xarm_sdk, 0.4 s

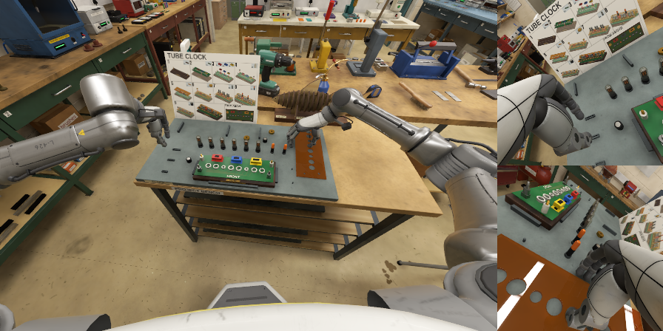R 665 -267 36, -1 3 -100, 23 97 3, 61, tips 12 13 134, 25 89 135, 6 90 135, -11 91 131. L 599 240 160, 0 0 -100, -100 1 0, 13, tips 15 -30 134, 16 -72 136, 7 -47 80, -11 -43 71. Base. Head -4 50. Camera 133 -5 554, 64 -5 -77, -7 -100 0
right.set_servo_cartesian([665.0, -267.5, 36.4, 178.3, -1.1, 167.0])
right.set_gripper_position(498)
right.move_thumb(12.4, 12.6, 133.8)
right.move_index(24.5, 89.4, 135.4)
right.move_middle(6.0, 89.7, 135.2)
right.move_ring(-11.4, 90.7, 131.4)
left.set_servo_cartesian([598.9, 240.1, 160.0, 179.9, 0.0, -90.4])
left.set_gripper_position(105)
left.move_thumb(15.2, -30.3, 133.9)
left.move_index(16.4, -71.6, 135.7)
left.move_middle(6.6, -47.0, 79.8)
left.move_ring(-10.7, -43.5, 70.8)
base.move(0.0, 0.0, 0.0)
head.move(-4.1, 49.8)

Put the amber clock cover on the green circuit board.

right.set_servo_cartesian([665.4, -277.8, 36.4, 178.3, -1.2, 164.3])
right.set_gripper_position(500)
right.move_thumb(12.6, 11.9, 133.9)
right.move_index(24.6, 89.7, 135.3)
right.move_middle(6.0, 89.8, 135.2)
right.move_ring(-11.5, 91.0, 131.4)
left.set_servo_cartesian([598.7, 240.1, 160.0, 179.9, 0.0, -90.4])
left.move_thumb(15.4, -30.4, 133.7)
left.move_index(16.3, -71.2, 135.6)
left.move_middle(6.4, -47.4, 79.5)
left.move_ring(-11.2, -43.4, 70.7)
base.move(0.0, -0.1, 0.0)
